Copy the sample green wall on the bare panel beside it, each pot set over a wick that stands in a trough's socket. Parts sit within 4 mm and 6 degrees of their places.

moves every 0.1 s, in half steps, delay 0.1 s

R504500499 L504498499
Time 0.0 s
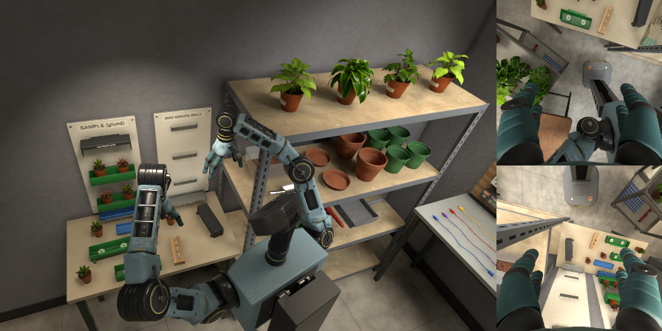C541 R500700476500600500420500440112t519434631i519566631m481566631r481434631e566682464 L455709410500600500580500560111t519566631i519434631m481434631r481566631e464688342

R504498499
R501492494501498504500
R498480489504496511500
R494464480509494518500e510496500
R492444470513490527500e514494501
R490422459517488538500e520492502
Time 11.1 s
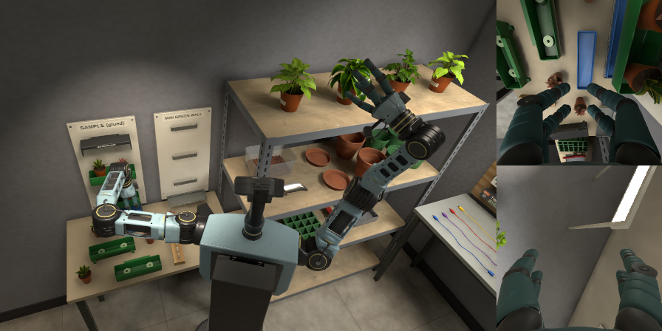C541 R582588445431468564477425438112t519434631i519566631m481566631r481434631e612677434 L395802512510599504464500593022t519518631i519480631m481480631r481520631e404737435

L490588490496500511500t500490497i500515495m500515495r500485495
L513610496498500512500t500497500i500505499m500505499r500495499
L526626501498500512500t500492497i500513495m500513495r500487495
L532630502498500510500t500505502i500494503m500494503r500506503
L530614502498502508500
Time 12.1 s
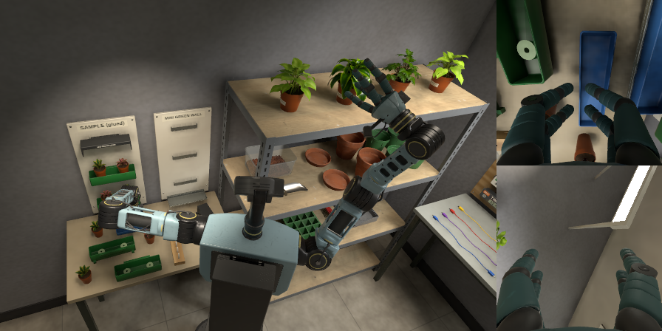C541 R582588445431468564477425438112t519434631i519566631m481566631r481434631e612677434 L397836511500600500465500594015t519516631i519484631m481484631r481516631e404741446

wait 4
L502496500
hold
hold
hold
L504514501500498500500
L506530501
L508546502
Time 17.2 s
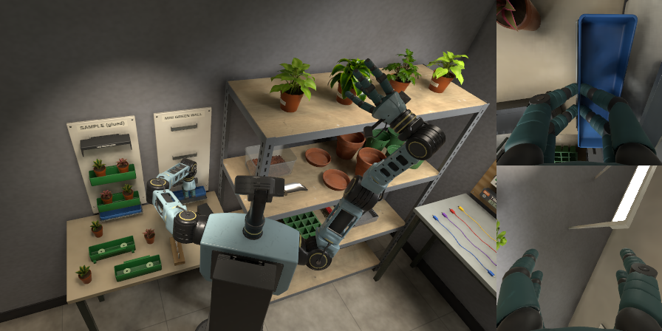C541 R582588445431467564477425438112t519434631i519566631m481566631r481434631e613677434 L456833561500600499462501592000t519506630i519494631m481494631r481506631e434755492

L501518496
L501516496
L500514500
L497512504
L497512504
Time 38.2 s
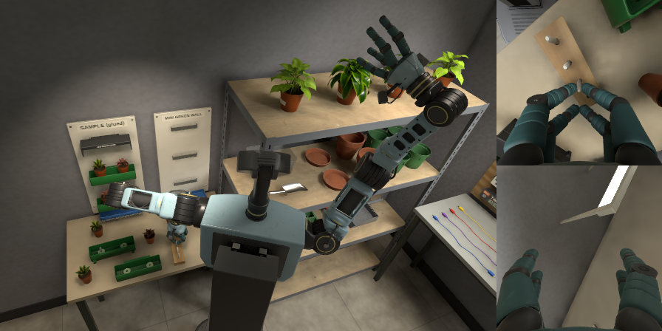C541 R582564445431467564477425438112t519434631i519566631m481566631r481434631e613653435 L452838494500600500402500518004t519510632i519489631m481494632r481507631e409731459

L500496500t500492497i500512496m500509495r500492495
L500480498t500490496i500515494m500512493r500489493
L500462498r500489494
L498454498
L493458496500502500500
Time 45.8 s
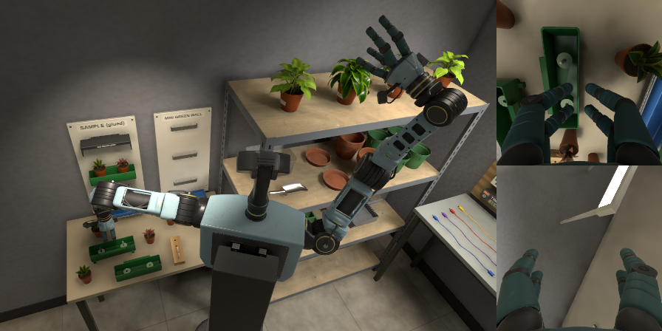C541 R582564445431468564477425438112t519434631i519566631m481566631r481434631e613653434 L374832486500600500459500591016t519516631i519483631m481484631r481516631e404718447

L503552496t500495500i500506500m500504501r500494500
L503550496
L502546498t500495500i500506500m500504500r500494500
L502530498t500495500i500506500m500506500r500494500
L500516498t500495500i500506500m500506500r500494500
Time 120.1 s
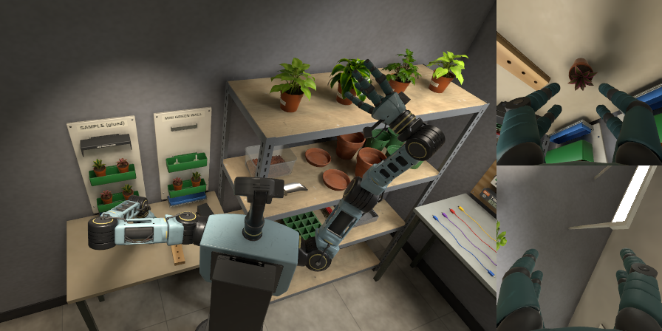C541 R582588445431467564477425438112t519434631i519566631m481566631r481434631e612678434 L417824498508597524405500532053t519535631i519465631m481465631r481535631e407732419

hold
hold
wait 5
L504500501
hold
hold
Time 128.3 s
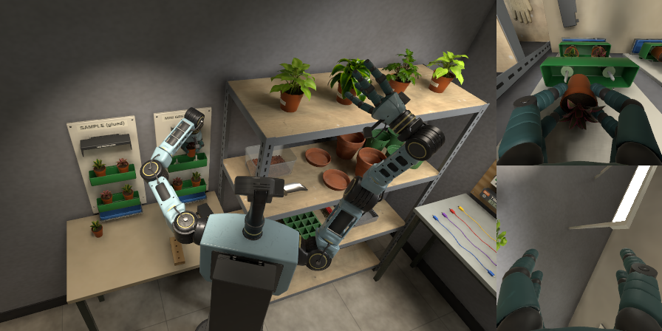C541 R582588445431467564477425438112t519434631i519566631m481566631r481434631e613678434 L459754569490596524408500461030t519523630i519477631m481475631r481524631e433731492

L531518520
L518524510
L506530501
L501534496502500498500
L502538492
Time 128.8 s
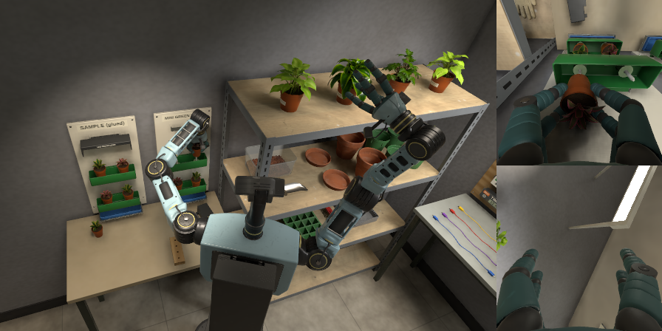C541 R583588445431467564477425438112t519434631i519566631m481566631r481434631e613678434 L464758573490596527408501461030t519523630i519477631m481475631r481524631e436732495

L502540492
L504536493t499491498i501516495m501516495r501483495
L501528494
L501516496
hold
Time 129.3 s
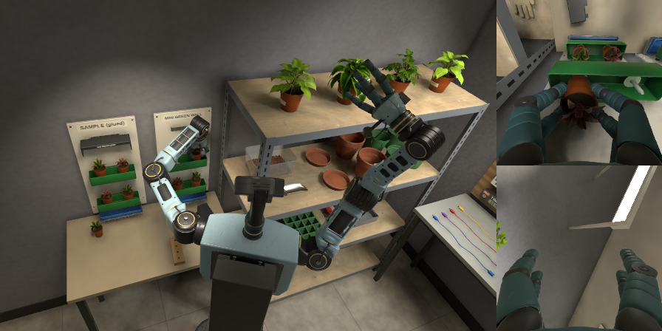C541 R582588445431467564477425438112t519434631i519566631m481566631r481434631e613678434 L464765572490596527408502461030t519523630i519477631m481475631r481524631e434735493

hold
hold
hold
hold
hold
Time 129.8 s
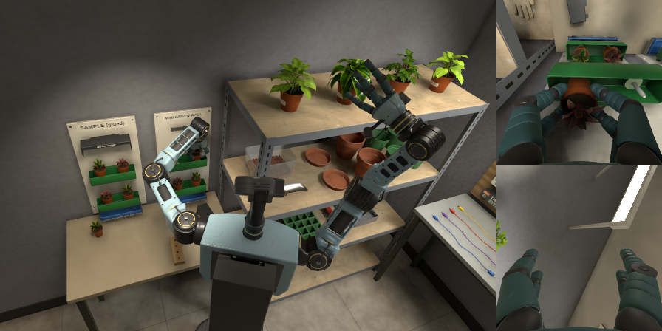C541 R582588445431467564477425438112t519434631i519566631m481566631r481434631e613678434 L464766572490596527408502461030t518523630i519477631m481475631r481524631e434736493

Lt500493499i501512497m501512497r501487497
L500498498t500498499i500504499m500504499r500496499
Lt500501500i500499500m500499500r500501500
Lt500503500i500497500m500497500r500503500
Lt500505500i500495500m500495500r500505500
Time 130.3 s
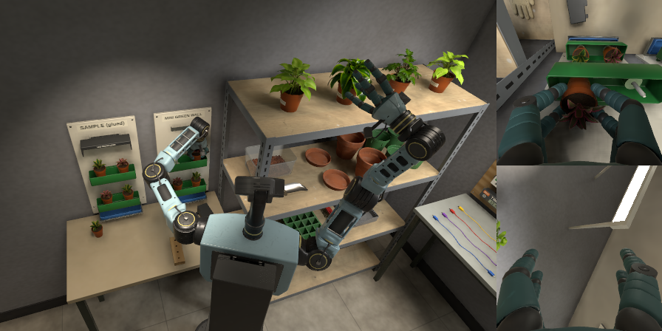C541 R582588445431467564477425438112t519434631i519566631m481566631r481434631e613678434 L464766572490596527408502461032t519524630i519475631m481473631r481526631e434736493

Lt500511500i500489500m500490500r500510500
hold
Lt500505500i500494500m500496500r500505500
Li500498500
hold
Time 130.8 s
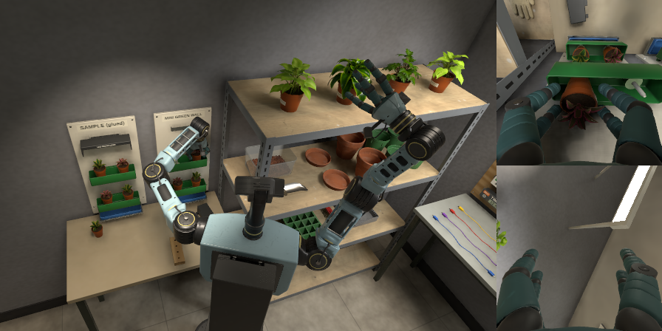C541 R582588445431467564477425438112t519434631i519566631m481566631r481434631e613678434 L464766572490596527408502461053t519535631i519465631m481464631r481535631e434736493

hold
hold
hold
L502476492
L505450487
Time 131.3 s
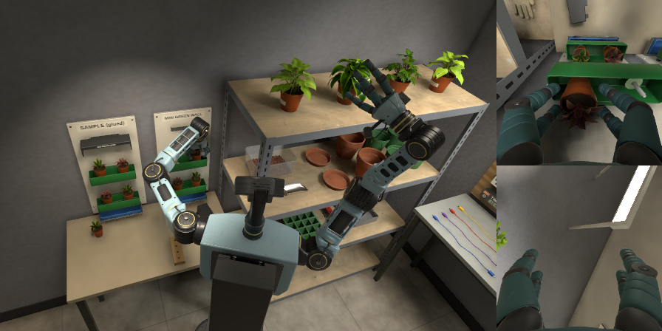C541 R582588445431467564477425438112t519434631i519566631m481566631r481434631e613678434 L464766572490596527408502461053t519535631i519465631m481464631r481535631e434736493

L506424481
L506414479
L498430477
L482454476
L450484463
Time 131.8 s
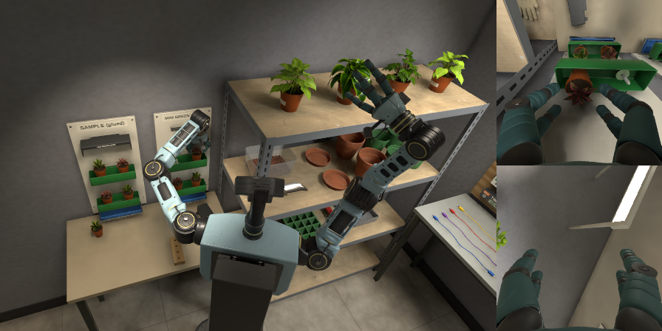C541 R582588445431467564477425438112t519434631i519566631m481566631r481434631e613678434 L465754570490596528408502461053t519535631i519465631m481464631r481535631e435731493

L418502449
L393520434500498500500
L381528423498496500500
L377538420498494502500
L380544419498492502500
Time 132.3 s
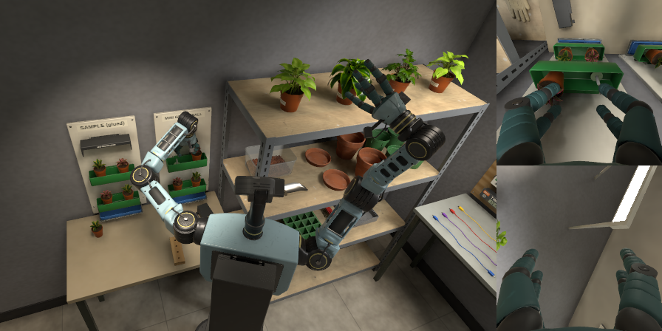C541 R582588445431467564477425438112t519434631i519566631m481566631r481434631e613678434 L450754560490596528408502461053t519535631i519465631m481464631r481535631e423734484

L384550419498490502500
L386554420498488500500
L388560418498488500500
L390566419498488500500
L392570419498488500500
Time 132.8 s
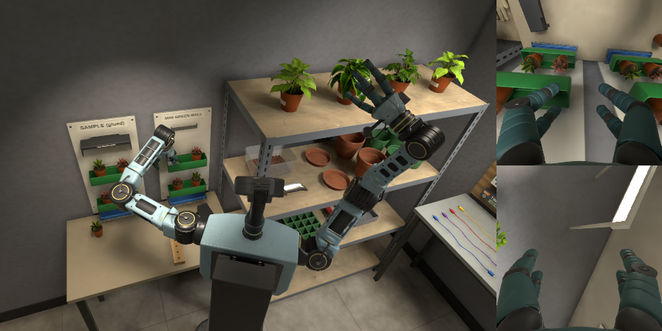C541 R582588445431468564477425438112t519434631i519566631m481566631r481434631e613678434 L427764545488596527411502455053t519535631i519465631m481464631r481535631e409738463

L396574420496488501500
L397578422496486501500e481504400
L399582425498486502500e488506408
L399584427498486500500
L400586427498486500500
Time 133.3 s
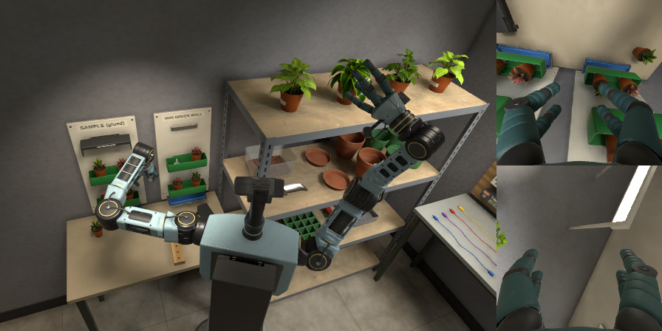C541 R582588445431468564477425438112t519434631i519566631m481566631r481434631e613678434 L406779530486596524415501448053t519535631i519465631m481464631r481535631e404739442

L400588429498486500500
L400588431498486500500
L397588434500488502500
L397586436500488502500
L394584438500488502500
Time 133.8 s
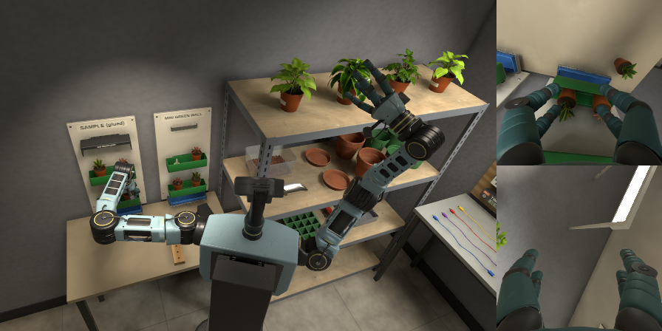C541 R582588445431468564477425438112t519434631i519566631m481566631r481434631e613678434 L387797516485596522420501440053t519535631i519465631m481464631r481535631e404739429

L392582439500488502500e500506488
L388580439500490502500e498514498
L389576443500490502500
L402566450500492502500
L420550461500494502500
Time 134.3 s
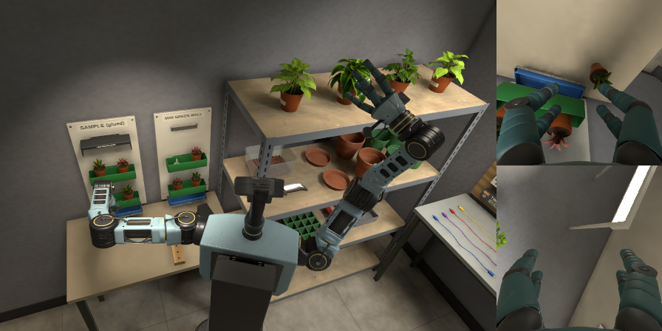C541 R582588445431468564477425438112t519434631i519566631m481566631r481434631e613678434 L365814504483597520424501435053t519535631i519465631m481464631r481535631e405740426

L450530476
hold
hold
hold
L500498498
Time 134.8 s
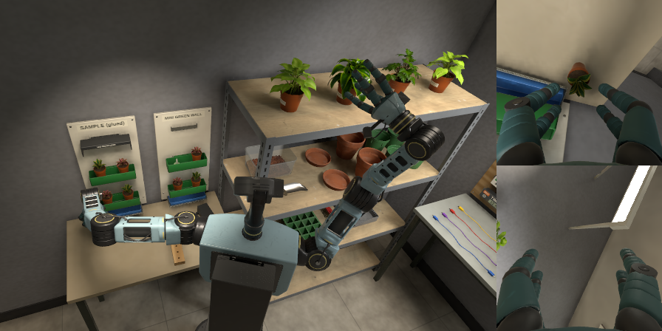C541 R582588445431468564477425438112t519434631i519566631m481566631r481434631e613678434 L355820500483597519426500433053t519535631i519465631m481464631r481535631e404741429

hold
L500502500
L499524504
L496546509
L494558511
L494560511498498500500
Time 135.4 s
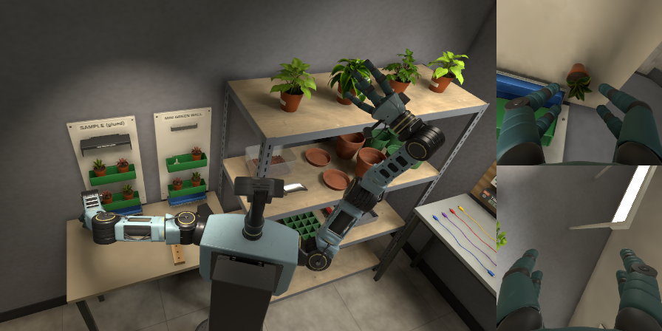C541 R582588445431467564477425438112t519434631i519566631m481566631r481434631e613678434 L354825500482597519426500433053t519535631i519465631m481464631r481535631e404742431

L496558509
L496556507500500500500
L497558504
L498558502
L500542500
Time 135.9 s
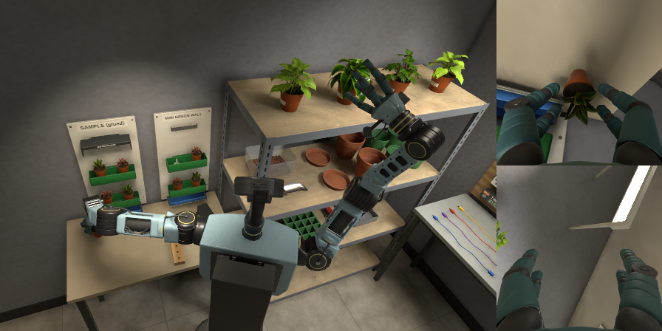C541 R582588445431468564477425438112t519434631i519566631m481566631r481434631e613678434 L353837502483597519426500432053t519535631i519465631m481464631r481535631e404744440

L500524498
hold
Lt500495501i500505500m500505500r500495500
hold
Lt500495500i500505500m500505500r500495500
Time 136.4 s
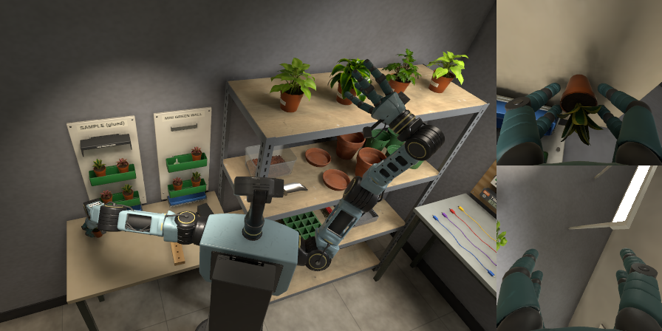C541 R582588445431468564477425438112t519434631i519566631m481566631r481434631e613678434 L353841502483597519426500433049t519532631i519467631m481466631r481533631e404745444

Lt500495500i500505500m500505500r500495500
Lt500495500i500505500m500505500r500495500
Lt500495500i500505500m500505500r500495500
Lt500495500i500505500m500505500r500494500
Lt500499500i500505500m500501500r500498500
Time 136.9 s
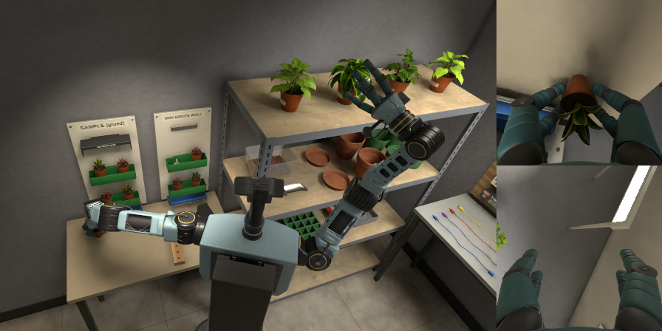C541 R582588445431468564477425438112t519434631i519566631m481566631r481434631e613678434 L353841502483597519426500432035t519525631i519474631m481472631r481527631e404745444

Lt500498499i500504499m500504499r500496499
Lt500494498i500510497m500511497r500489497
Lt500489496i500515495m500517495r500483494
Lt500489497i500516495m500517495r500482494
hold
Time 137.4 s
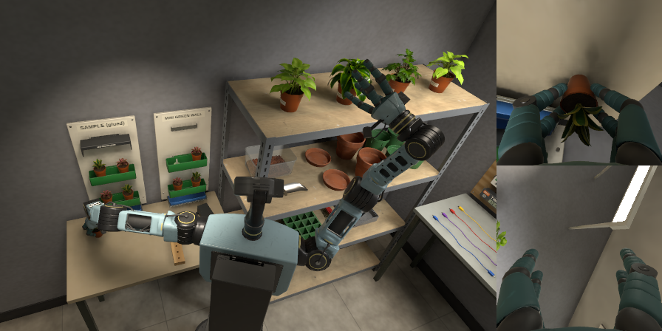C541 R582588445431468564477425438112t519434631i519566631m481566631r481434631e613678434 L353841502483597519426500432030t519523630i519476631m481474631r481525631e404745444

hold
hold
hold
L502496498
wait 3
L504486499
L508474502
L523458509500502500500
L543444519
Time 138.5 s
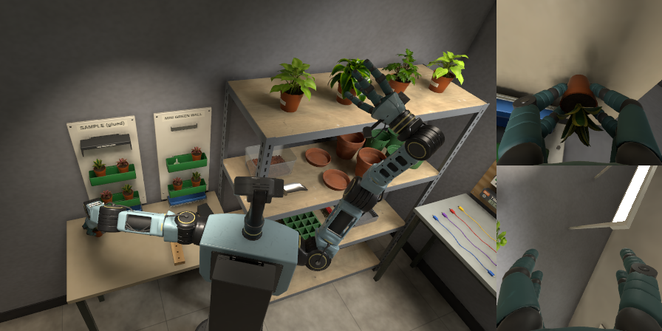C541 R582588445431468564477425438112t519434631i519566631m481566631r481434631e613678434 L353840502483597519426500432029t519522630i519476631m481474631r481524631e404744443

L565424530500506500500
L582408539500508500500
L591398545500510500500e503488456
L596394548500512500500e501492465
L598392548500512500500e500496478
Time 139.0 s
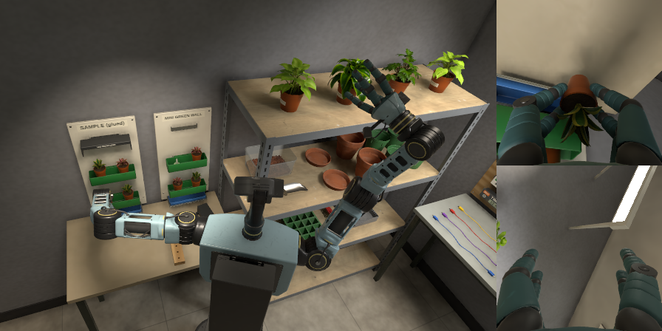C541 R582588445431467564477425438112t519434631i519566631m481566631r481434631e613678434 L365826508484597519424500435029t519522630i519476631m481474631r481524631e404741434

L598392548500514500500
L598392548500514500500
L598394548500514498500
L598394548500514498500
L600394549500516498500
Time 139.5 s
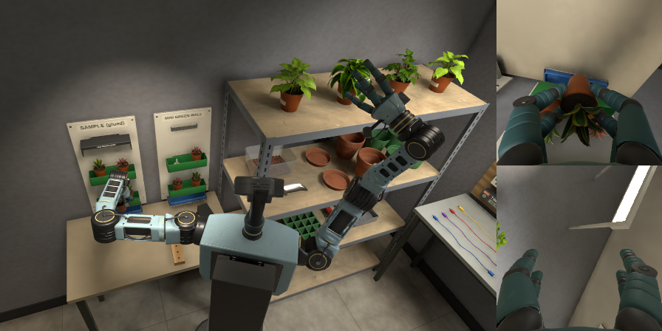C541 R582588445431467564477425438112t519434631i519566631m481566631r481434631e613678435 L383805518484597521419499442029t519522630i519476631m481474631r481524631e404740432

L600392551500516500500
L600392551500516500500
L598392550500516500500
L598392552500514498500
L595394556500514498500
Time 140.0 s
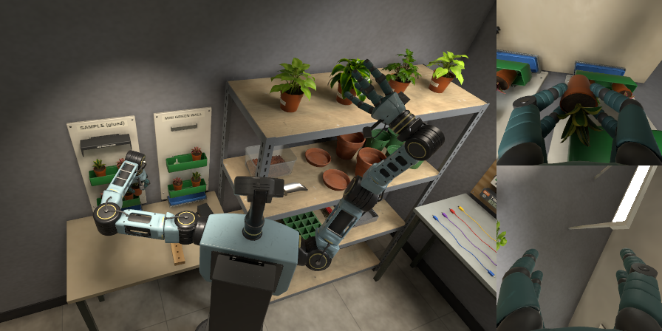C541 R582588445431467564477425438112t519434631i519566631m481566631r481434631e613678435 L402785528487597522413499450029t519522630i519476631m481474631r481524631e404739440

L592396559500514498500
L590400569500512500500
L589408577500512500500
L588416589500510500500e551478620
L587428593500508500500e560470616
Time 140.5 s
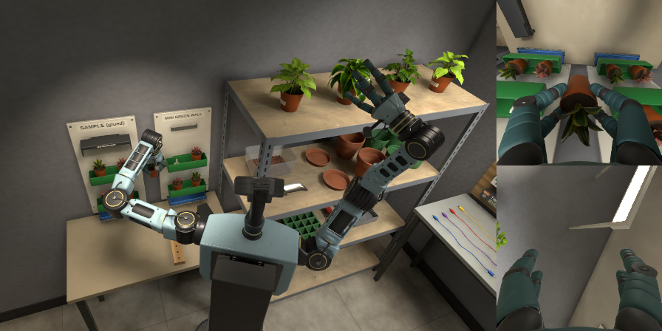C541 R582588445431467564477425438112t519434631i519566631m481566631r481434631e613678435 L419765541489597523409500458029t519522630i519476631m481474631r481524631e408738459

L579440583
L564452566
L541470541
hold
L509494506
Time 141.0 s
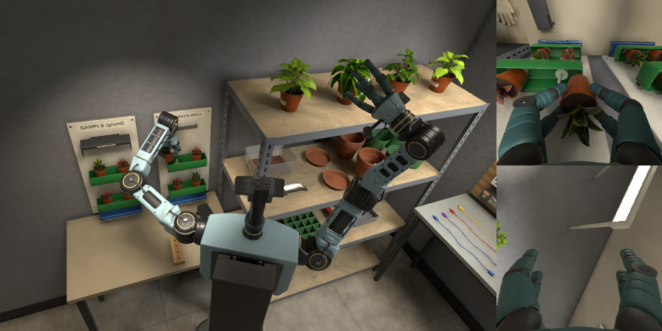C541 R582588445431467564477425438112t519434631i519566631m481566631r481434631e613678434 L433754557490597523408500461029t519522630i519476631m481474631r481524631e418733478

hold
hold
hold
hold
hold
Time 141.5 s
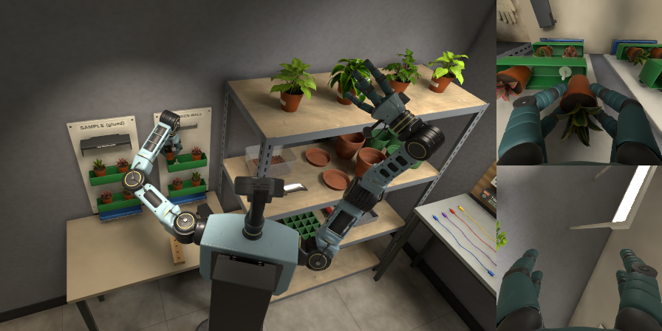C541 R582588445431468564477425438112t519434631i519566631m481566631r481434631e613678434 L434753558490597523408500461029t519522630i519476631m481474631r481524631e419732479

L501498496t499492498i501516495m501517495r501483495
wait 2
L515500505502500500500
L530502514504502501500
L541508520
L542514523504502501500
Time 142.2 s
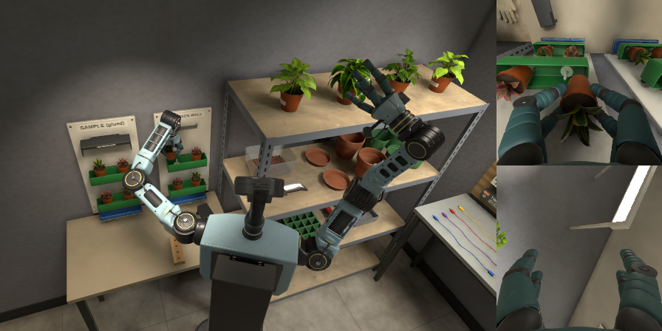C541 R582588445431468564477425438112t519434631i519566631m481566631r481434631e613678434 L435754559490597524408500461029t518522630i519476631m481474631r481524631e419732480

L531520517504500501500
L519526508
L506530499
L501534496
L500538498
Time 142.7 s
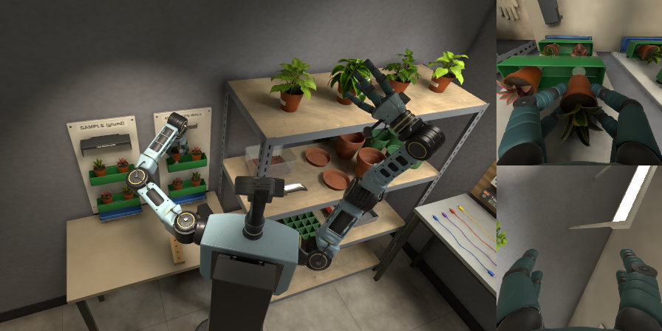C541 R582588445431467564477425438112t519434631i519566631m481566631r481434631e613678434 L441758562490596526408500462029t518522630i519476631m481474631r481524631e421734482

L502540498
L502536498
L500528498
L501516496
hold
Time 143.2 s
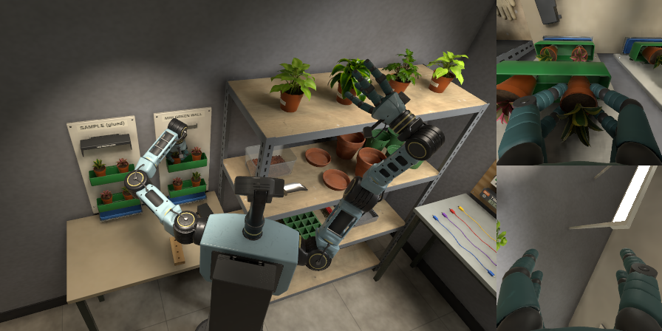C541 R582588445431468564477425438112t519434631i519566631m481566631r481434631e613678434 L441765563490596526408500462029t518522630i519476631m481474631r481524631e420736480

hold
hold
hold
Lt500494499i501512497m501513497r501487497
L500498498t500498499i500504499m500504499r500496499
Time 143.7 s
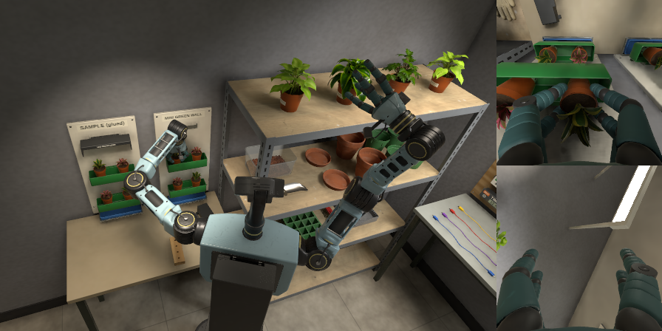C541 R582588445431467564477425438112t519434631i519566631m481566631r481434631e613678434 L441766562490596526408500462029t518522630i519476631m481474631r481525631e419736480

Lt500501500i500499500m500499500r500501500
Lt500503500i500497500m500497500r500503500
Lt500505500i500495500m500495500r500505500
Lt500512500i500489500m500490500r500510500
Li500491500r500508500
Lt500506500i500494500m500496500r500505500
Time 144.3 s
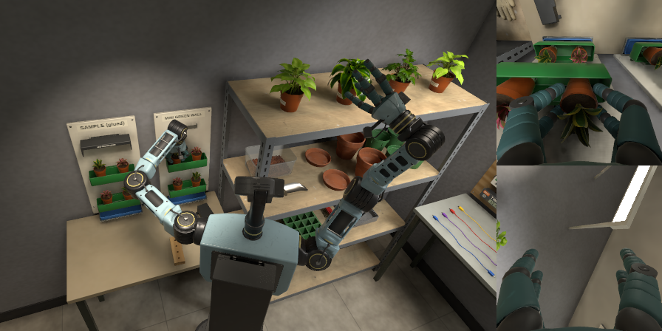C541 R582588445431467564477425438112t519434631i519566631m481566631r481434631e613678434 L441766562490596526408500462042t519529631i519470631m481468631r481531631e419736480

L503494496i500498500
L504476493m500501500
L504450489
L507418483
L508396479t500506500i500494500m500494500r500506500
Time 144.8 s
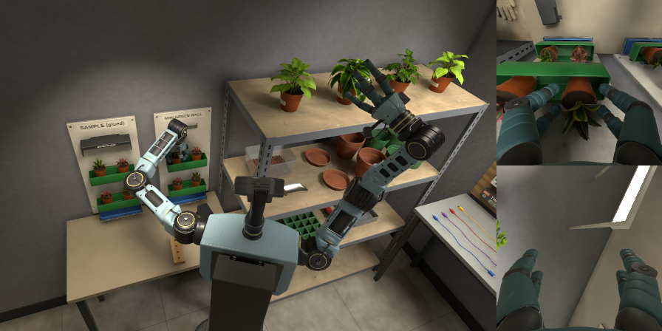C541 R582588445431467564477425438112t519434631i519566631m481566631r481434631e613678434 L441764562490596526408501462054t519535631i519465631m481464631r481535631e420736480

L508402479t500511500i500489500m500490500r500511500
L508426479500504502500
L507468467498516502500m500494500
L508506451496530499500
L508538428494552499500
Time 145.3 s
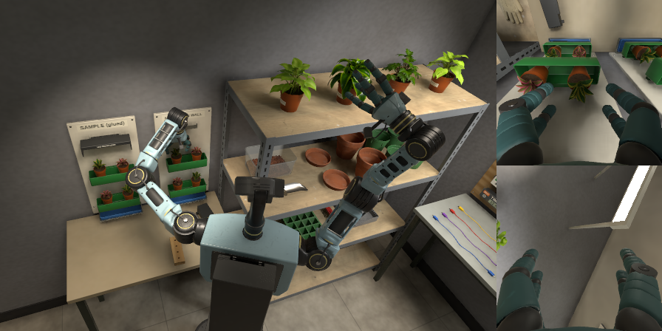C541 R582588445431467564477425438112t519434631i519566631m481566631r481434631e613678434 L443748558490596526407500464074t519545631i519455631m481455631r481545631e421731482

L513560415492570498500
L521574416492584500500
L531580429492590500500
L541584449490592500500
L549584467489592502500
